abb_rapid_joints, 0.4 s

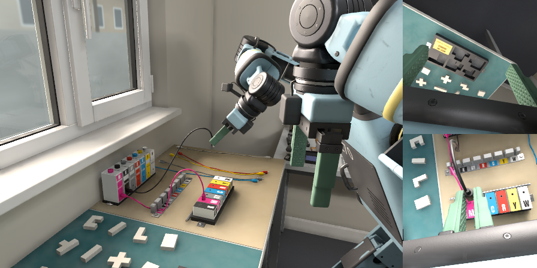R joints 142 21 -103 125 -110 93 118, 471 -82 240, 63 -18 -76, -26 -97 2, 12. L joints 156 76 -92 126 -60 112 -124, 330 350 341, 1 0 -100, 0 100 0, 110. Torso joints 397. Base. Camera 453 741 526, 7 -95 -31, -100 -8 1
T_ROB_R: MoveAbsJ [141.9,20.7,-103.5,125.3,-109.6,93.4,118.3], vmax, fine, tool0;
T_ROB_R: g_MoveTo 11.7;
T_ROB_L: MoveAbsJ [156.1,75.6,-91.6,125.9,-60.0,112.2,-123.6], vmax, fine, tool0;
T_ROB_L: g_MoveTo 110.0;
Set_torso [397.4];
Set_base [0.0,0.0,0.0];

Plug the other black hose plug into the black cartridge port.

T_ROB_R: MoveAbsJ [133.9,6.3,-112.6,114.3,-121.3,97.5,131.2], vmax, fine, tool0;
T_ROB_R: g_MoveTo 0.4;
T_ROB_L: MoveAbsJ [156.1,75.6,-91.6,126.0,-60.0,112.1,-123.6], vmax, fine, tool0;
Set_base [0.1,0.0,0.0];
